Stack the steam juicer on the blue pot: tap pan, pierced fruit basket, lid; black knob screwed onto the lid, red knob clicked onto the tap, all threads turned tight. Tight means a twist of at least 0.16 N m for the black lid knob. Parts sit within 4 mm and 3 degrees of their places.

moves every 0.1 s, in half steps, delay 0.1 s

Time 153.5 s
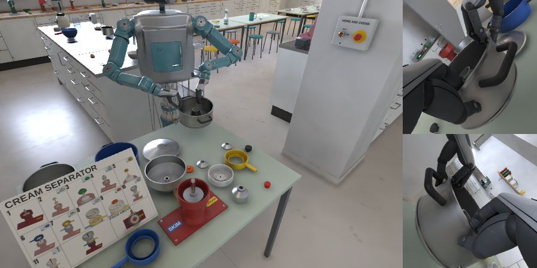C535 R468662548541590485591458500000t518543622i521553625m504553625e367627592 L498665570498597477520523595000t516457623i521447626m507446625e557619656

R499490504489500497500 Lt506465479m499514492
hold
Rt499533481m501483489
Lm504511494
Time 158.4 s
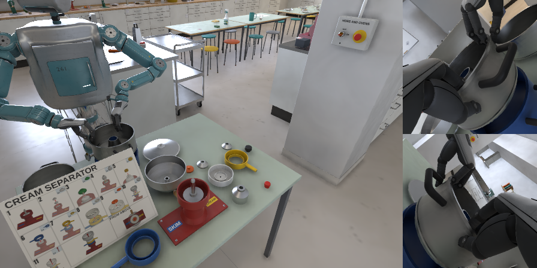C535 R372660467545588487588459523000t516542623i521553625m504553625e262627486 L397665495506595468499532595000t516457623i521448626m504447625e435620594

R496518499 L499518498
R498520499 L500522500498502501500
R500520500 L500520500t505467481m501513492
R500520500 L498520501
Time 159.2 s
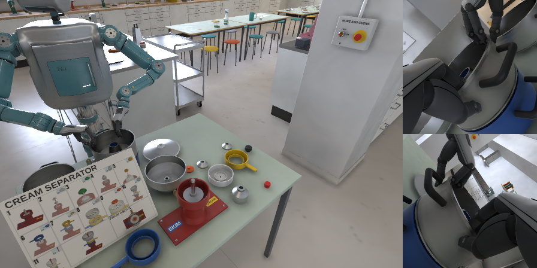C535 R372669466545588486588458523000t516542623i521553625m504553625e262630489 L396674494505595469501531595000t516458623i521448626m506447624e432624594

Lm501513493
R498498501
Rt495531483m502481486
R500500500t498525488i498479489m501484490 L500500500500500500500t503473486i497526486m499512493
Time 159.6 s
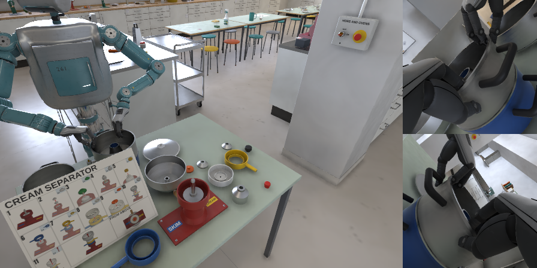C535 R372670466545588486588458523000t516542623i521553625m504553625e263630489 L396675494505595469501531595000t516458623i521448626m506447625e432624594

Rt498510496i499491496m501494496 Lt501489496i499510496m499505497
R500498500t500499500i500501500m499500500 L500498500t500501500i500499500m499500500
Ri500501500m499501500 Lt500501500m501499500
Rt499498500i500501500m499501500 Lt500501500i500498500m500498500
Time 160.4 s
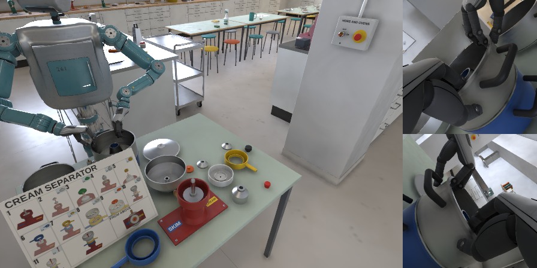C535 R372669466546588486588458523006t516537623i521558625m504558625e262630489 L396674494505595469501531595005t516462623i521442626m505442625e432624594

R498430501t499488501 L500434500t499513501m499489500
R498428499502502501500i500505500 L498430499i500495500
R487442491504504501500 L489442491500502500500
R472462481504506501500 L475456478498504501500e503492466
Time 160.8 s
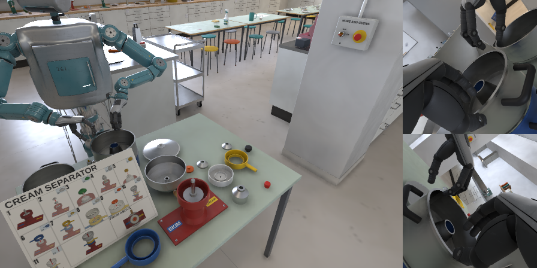C535 R372655466546588487588458522032t515523624i521571625m504571626e261626486 L396660494505595468501532595033t515477624i521429625m504430625e435619593

R448486463506510500500 L454472457496504501500
R429504447509514502500 L437486439496506501500
R416522439509516502500 L426498429496508501500
R414532437509516502500 L423506426495508504500
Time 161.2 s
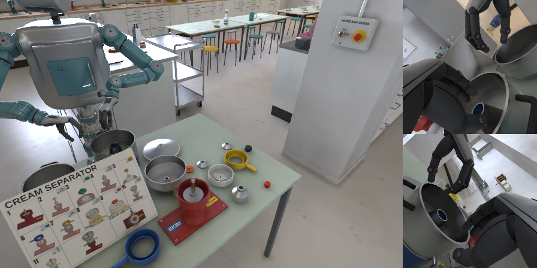C535 R359653458544589487590458512033t515523624i521571625m504571626e252624484 L386655484503594466504534594033t515478624i521429625m504429625e432621583

R414538437511516501500 L423514426495508504500e445526424
R414540437511516501500 L423518426494508502500e443522425
R414544437510518499500 L423522426494508502500e439520430
R416546439508518500500 L424528428495508504500e433518438
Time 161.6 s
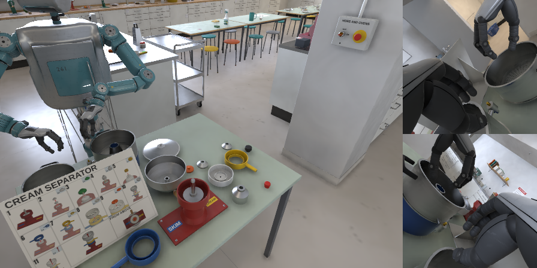C535 R341661445542590489591458498033t515523624i521571625m504571626e241622487 L369658469499593463509537593033t515477624i521429625m504429625e421627567

R416546439508516500500 L424532430495508504500e430512443
R417546440510516499500 L427536431495508504500e426510446
R426542446508516500500 L434544437495508504500e429508454
R440534457506512500500 L445548447494506502500e433506463
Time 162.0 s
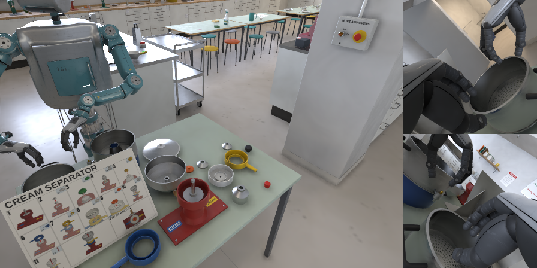C535 R323670433542590490589457484033t515523624i521571625m504571626e236623491 L353665454495592460513540591033t515477624i521429625m504429625e406630554

R466520476504506501500 L463544465496504501500e450506479
R487508491 L481536483498504501500
L494522493
hold
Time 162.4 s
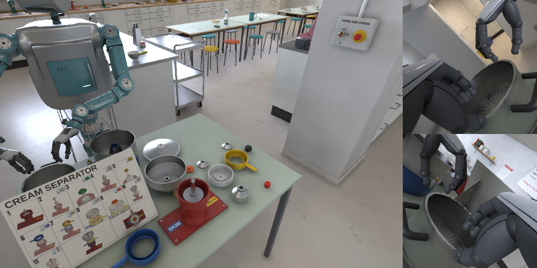C535 R316674428541591491588458480033t515523624i521571625m504571626e236624492 L346674447493591459516542589033t515477624i521429625m504429625e395631548

hold
hold
R502512499t500505500i500496500m500494500 L502512501t500494500i500505500m500505500
R502526501 L502526501
R502538501t500505500i500496500 L500538500i500505500
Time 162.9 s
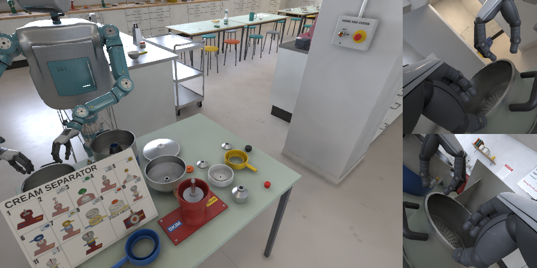C535 R317676428541591491588458480029t515525624i521569625m504568626e237625492 L346676447493591459516542589029t515475624i521431625m504431625e393632549

R500546500t500504500i500496500m500494500 L500546500t500495500i500505500m500505500
R500550500t500504500i500496500m500494500 L500550500t500496500i500505500m500505500
R500550500i500496500m500494500 L502550499t500496500i500505500
R500542500t500504500i500496500m500494499 L500542500t500495500i500505500m500505500
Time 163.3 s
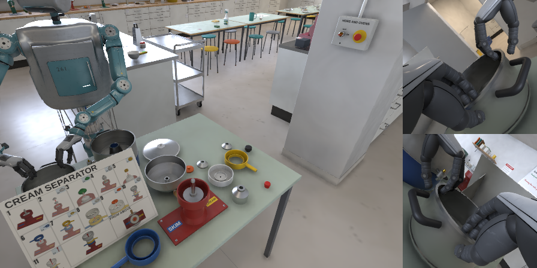C535 R317684428541591491588458480019t515529624i521565625m504562626e242628493 L346684447493591459516542589018t515470624i521437625m504437625e390634550

R500532500t500504500i500496500m500494499 L500532500i500505500m500505500e483502499
R500518500t500504500i500496500m500494500 L500518500t500495500i500505500m500505500e493498498
Rt500504500i500495500 Lt500495500i500505500m500505500e499498498
Rt500504500i500495500m501501500 Lt500495500m500505500
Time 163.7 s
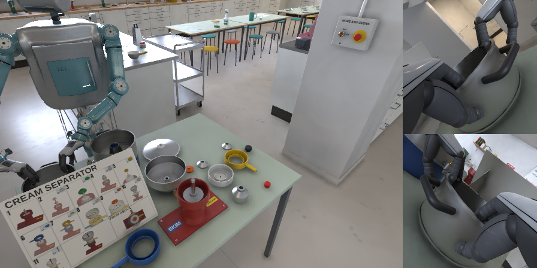C535 R317691428541591491588458480009t516534624i521560625m504556625e246631493 L346691447493591459516542589008t515465625i521442626m504442625e386635550

Rt500504500i500495500 Lt500495500i499500500m500505500
Rt500504500i500495500 L501500502t501493498i499506498m500502499
Rt499501500i500499500m500499500 Lt503477490i498517493m500506496
Rt501515494i499489495m500494497 Lt505463479i498526487m501512492
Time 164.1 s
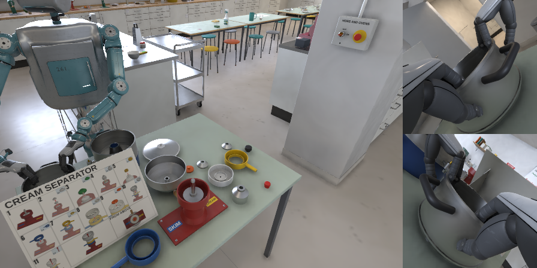C535 R317691428541591491588458480004t516537625i521556626m504556625e246631493 L346691447493591459516542589002t515462625i521444626m504446626e386634549

Rt503531485i498479490m500488495 Lt506460475i498527485m501514492
Rt506540476i498473485m501485492 Lm501514492
Ri498476486
R500500500499500498500i497475486m500486492 Lt505462477
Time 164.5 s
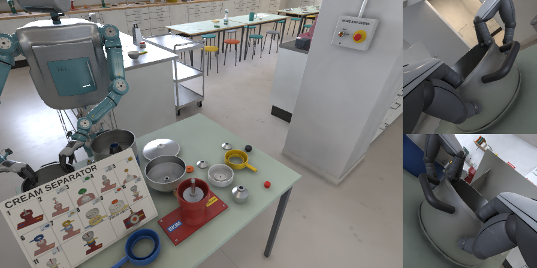C535 R317691428540591491589459480000t516540623i522552624m505554625e246631493 L346691447493591460516541590000t516458623i521447625m507447625e386634549

hold
hold
hold
R500474500 L502474499
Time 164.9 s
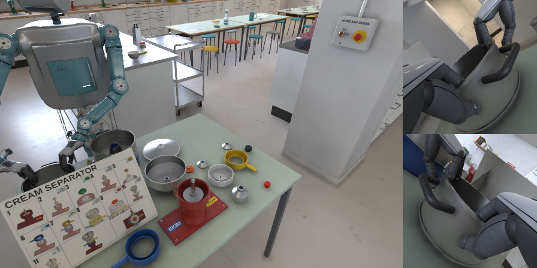C535 R317691428541591491589458480000t515541623i521553624m504554625e246631493 L346691447493591459516541590000t515459623i521448625m501447625e386634549

R500446500 L500446500498498501500
R502414499499498498500e449466489 L502414501
R505396503 L504396507498496501500
R512386507499496498500 L510388512498496501500e554476499
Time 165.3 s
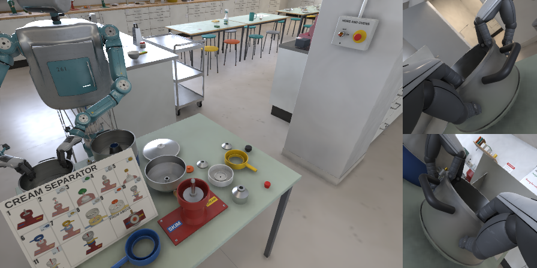C535 R317682428540591491589459480000t515541623i521553624m504554625e240627492 L346681448493591459516541590000t515459624i521448625m501447625e392633549

R518388514499496498500 L516390520498496501500t505462476m504515491e554474501
R529392521499496498500 L527394528498496501500e556476507
R537398529499496498500 L537400535498496501500e558478513
R549408540499496498500 L548410545498496501500e562478522
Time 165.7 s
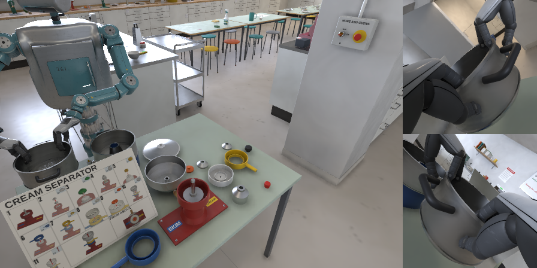C535 R321659431540591492589459482000t515541623i521553624m504554625e232617488 L349659451494591459513541590000t515459623i521448625m503447625e403627549

R559420548499496498500 L556422553498496501500e568478533
R570438557499496498500 L567440562498496501500e570482549
R578452563499496498500 L575454568498496501500e571482561
R581468566499496498500 L578470571498496501500e571482575
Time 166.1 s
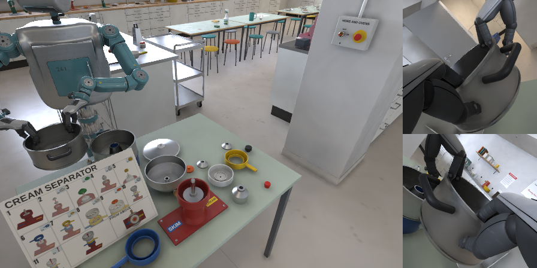C535 R335642443541591494590459486000t515541623i521553624m504554625e234612483 L363642464496591459510541591000t515459623i521448625m503447625e420622558

R584480568499496498500 L579482575498496501500e568482585
R584492570499496498500 L581494575498496501500e562480595
R586500569499496498500 L581502575498496501500e556476603
R586508569499496498500 L581510575498496501500e549470607
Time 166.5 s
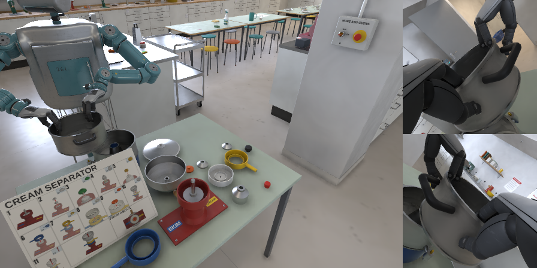C535 R351639455541591495590459488000t515541623i521553624m504554625e242615481 L378639477497591459507541591000t515459623i521447625m504447625e431619572

R582514568499496498500 L579516573498496501500t504462478e543464606
R570514557 L567514562
R554512543499498498500 L550512546498498501500
R529506523 L528506525
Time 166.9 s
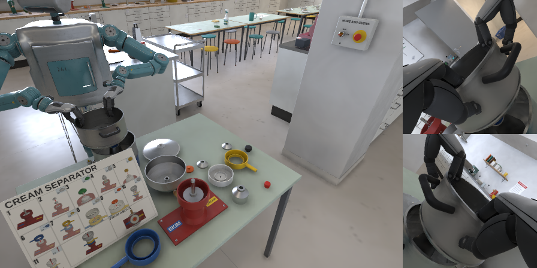C535 R368642469541591496591459490000t515541623i521553624m504554625e257622482 L394642491498591458505542591000t515459623i521448625m504447625e440612592

Rt507536478m501485491
R500498500
hold
L501500502
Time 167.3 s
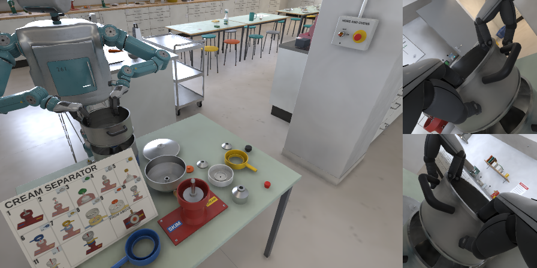C535 R372643471541591496591459491000t515541623i521553624m506554625e260624483 L398643494498591458504542591000t515459624i521448625m504447625e441609597

R500504500 L500504500501500502500
R499510498502500501500 L500512500501500504500
R501518498503498503500 L499518498501500504500
R501522498502498501500 L502522499501500504500
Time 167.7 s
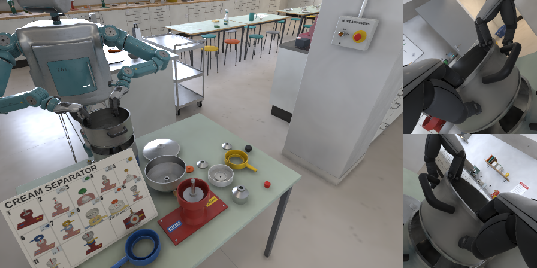C535 R372644471540591497591459491000t515541623i521553624m506554625e260624483 L398644494497591460503541591000t515459624i521448625m504447625e441610597

R500522500 L500524500
R498522501 L500522500
R500522500 L498522501
R500522500 L500522500
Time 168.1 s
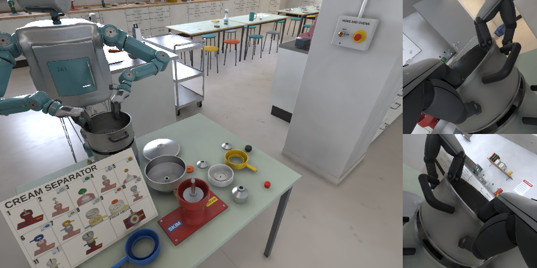C535 R372650471539592498592461491000t515541623i521553624m506554625e261625484 L398650494496592461503539592000t515459624i521448625m504447625e440612597

R500518500 L500516500
R500512500 L501510502
Rt508536479m499484491 L499506502
R498500501
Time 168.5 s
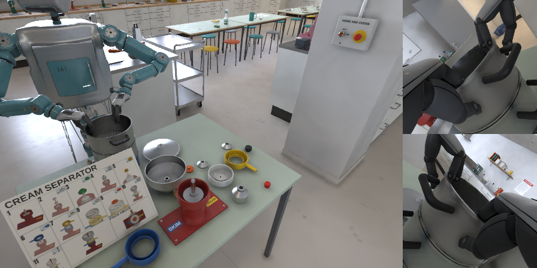C535 R372653471539592498592461491000t515541623i521553624m506554625e261626485 L398653494496592461503539592000t515459624i521448625m504447625e439614598

L500500500
hold
R500500500t506529485i499481490m500488493 Lt502470484i498520490m501512493
Rt502510496i500493497m500496498 Lt500489496i499507497m501504498
R500498500t500499500i500501500m500501500 Lt500501500i500499500m501500500
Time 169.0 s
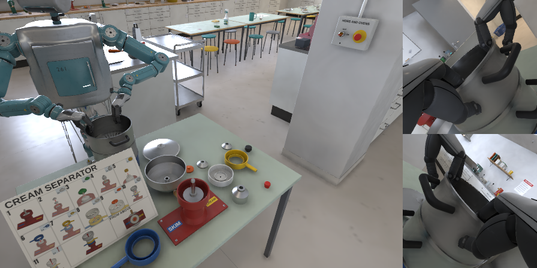C535 R372653471539592498592461491000t515541623i520553624m505554625e260626485 L398653494496592461503539592000t515459624i521447625m502446625e439614598

Rt500499500i501501500m500501500 L500498500i501499500m501499500
R500498500t500499500i500502500m500502500 Lt500501500i501499500m500498500
Rt500499500i500502500m500502500 Lt500502500i500498500m500498500
R500494500t500495500i500506500m500506500 L500496500t500505500i500494500m500494500
R500474500t500487500i500512500m500511500 L500476500t500513500i500487500m500489500
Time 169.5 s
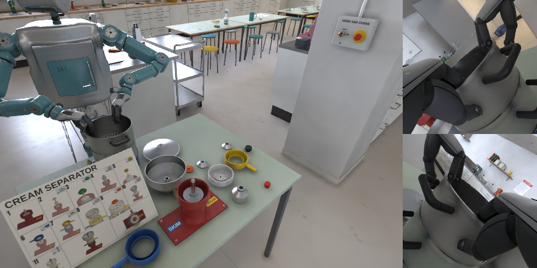C535 R372653471540592498591460491003t515538624i521555625m505556625e260626485 L398653494496592460503540592003t515462624i522445625m503444625e439614598

R500448500t500483500i500517500m499516500 L500454500t500517500i500483500m500484500
R501424502t500481501i500518501m499517500 L500434500t500519500i500481500m500482500
R499414504t500488501 L500428500t500518500i499483500m501482500
R494424510 L500442500
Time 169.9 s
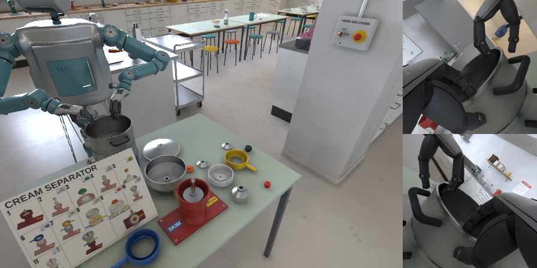C535 R372643471540592498591460491034t515522624i521572625m505571625e261623483 L398645494496592460503540592034t515478624i522428625m503429625e441610597

R489442520i500502500 L500466500
R481466535t500499500m500501500 L500494500m500498500
R474486547 L500512500e500498500
R473506551 L500514500
